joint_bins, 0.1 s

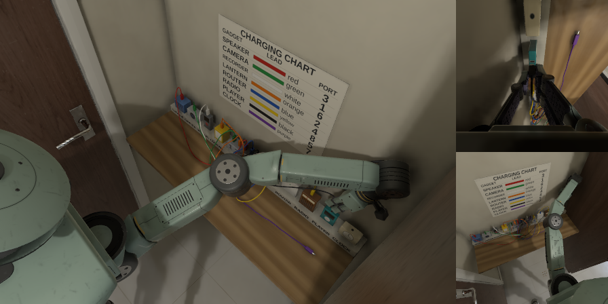R joints 11 112 100 46 82 113 36, 782 -294 138, 6 34 -94, -100 0 -6, 12. Torso joints 611. Base. Camera 232 -410 960, 43 44 -79, 73 -69 1

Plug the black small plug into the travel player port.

128 128 128 128 128 128 128 6 128 128 128 128
